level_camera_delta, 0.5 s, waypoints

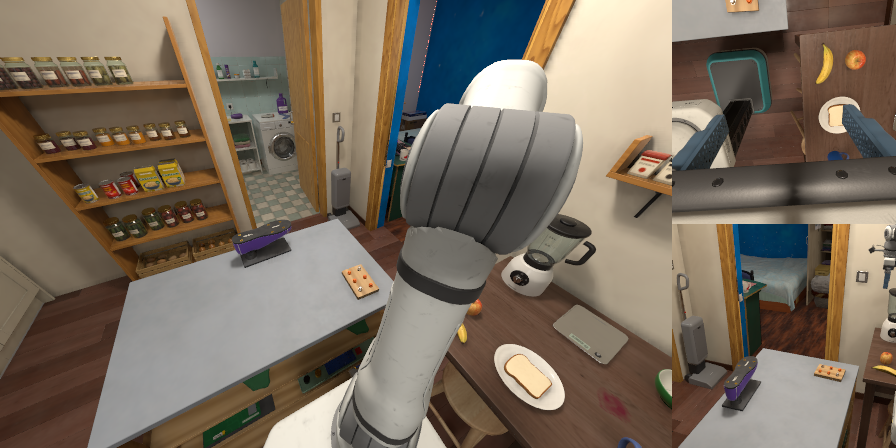R 302 284 477, 0 100 0, 89 0 45, 110. Base. Camera 791, 0 61 79, 100 0 0

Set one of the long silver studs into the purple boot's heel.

R499500502 B565499496
